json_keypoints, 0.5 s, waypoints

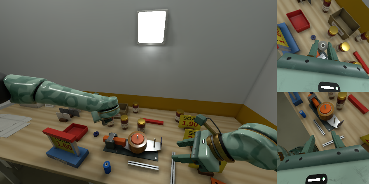R 432 -89 1008, 29 64 -71, 91 -41 1, 55. L 558 279 1008, 51 48 -72, 69 -72 1, 29. Base. Camera 177 16 1357, 89 16 -42, 18 -98 0
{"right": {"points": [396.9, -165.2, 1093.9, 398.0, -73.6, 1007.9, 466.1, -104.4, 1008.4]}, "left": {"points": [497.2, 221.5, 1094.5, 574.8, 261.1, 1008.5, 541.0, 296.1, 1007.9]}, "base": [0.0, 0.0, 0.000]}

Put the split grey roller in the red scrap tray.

{"right": {"points": [372.1, 22.2, 1069.4, 384.2, 113.5, 983.9, 448.3, 75.2, 984.7]}, "left": {"points": [536.5, 385.2, 1066.2, 571.1, 462.3, 980.4, 551.6, 468.2, 980.2]}, "base": [0.0, 0.1, 0.000]}
